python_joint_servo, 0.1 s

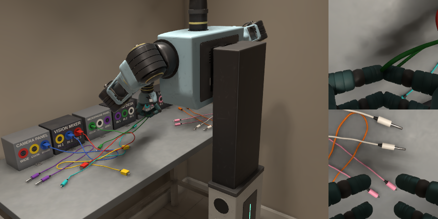R joints 28 95 -51 128 80 -69 -69, 331 -368 140, 0 0 -100, -26 97 0, 24, tips 19 -20 109, 19 20 109, -19 20 109, -19 -20 109. L joints 54 -7 -74 74 47 -93 -54, 419 -123 108, 6 -6 -100, 60 80 -1, 0, tips 19 6 108, 19 -6 108, -19 -4 110, -19 5 110. Torso joints 834. Base. Camera -559 895 641, 62 -71 -33, -77 -64 -4
right.servo_j([0.491, 1.663, -0.885, 2.229, 1.389, -1.211, -1.200])
right.gripper.move(0.024)
right.move_thumb(0.019, -0.020, 0.109)
right.move_index(0.019, 0.020, 0.109)
right.move_middle(-0.019, 0.020, 0.109)
right.move_ring(-0.019, -0.020, 0.109)
left.servo_j([0.942, -0.123, -1.285, 1.285, 0.818, -1.617, -0.950])
left.gripper.move(0.000)
left.move_thumb(0.019, 0.006, 0.108)
left.move_index(0.019, -0.006, 0.108)
left.move_middle(-0.019, -0.004, 0.110)
left.move_ring(-0.019, 0.005, 0.110)
torso.move(0.834)
base.move(0.000, 0.000, 0.000)

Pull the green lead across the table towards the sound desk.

right.servo_j([0.491, 1.663, -0.885, 2.227, 1.390, -1.211, -1.202])
left.servo_j([0.898, -0.132, -1.323, 1.210, 0.786, -1.531, -0.976])
left.move_thumb(0.019, -0.001, 0.103)
left.move_index(0.019, 0.004, 0.100)
left.move_middle(-0.019, 0.009, 0.099)
left.move_ring(-0.019, -0.008, 0.098)
